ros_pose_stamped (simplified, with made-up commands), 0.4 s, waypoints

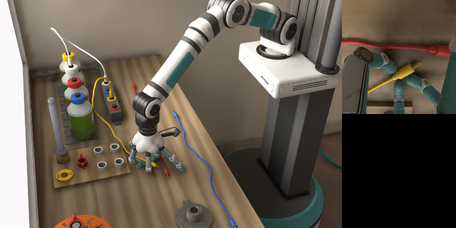R 663 285 -1, 0 0 -100, 80 60 0, 24, tips 0 -20 133, 113 -37 129, 12 16 132, -12 16 133, -113 -36 129. Base. Camera 909 1335 998, -24 -77 -59, -95 30 0
pose: {position: {x: 0.6632, y: 0.2850, z: -0.0005}, orientation: {x: 0.447, y: 0.895, z: 0.000, w: 0.001}}
gripper: {position: 0.0242}
thumb: {thumb_x: 0.0000, thumb_y: -0.0201, thumb_z: 0.1327}
index: {index_x: 0.1131, index_y: -0.0366, index_z: 0.1288}
middle: {middle_x: 0.0122, middle_y: 0.0161, middle_z: 0.1325}
ring: {ring_x: -0.0115, ring_y: 0.0162, ring_z: 0.1326}
little: {little_x: -0.1126, little_y: -0.0363, little_z: 0.1293}
base: {forward: 0.0000, left: 0.0000, turn_left: 0.000}

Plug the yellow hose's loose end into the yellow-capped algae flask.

pose: {position: {x: 0.6638, y: 0.2850, z: -0.0008}, orientation: {x: 0.446, y: 0.895, z: 0.001, w: 0.001}}
gripper: {position: 0.0143}
thumb: {thumb_x: 0.0000, thumb_y: -0.0151, thumb_z: 0.1326}
index: {index_x: 0.1129, index_y: -0.0365, index_z: 0.1290}
middle: {middle_x: 0.0092, middle_y: 0.0121, middle_z: 0.1325}
ring: {ring_x: -0.0085, ring_y: 0.0122, ring_z: 0.1326}
little: {little_x: -0.1124, little_y: -0.0361, little_z: 0.1294}
base: {forward: 0.0000, left: -0.0001, turn_left: 0.000}
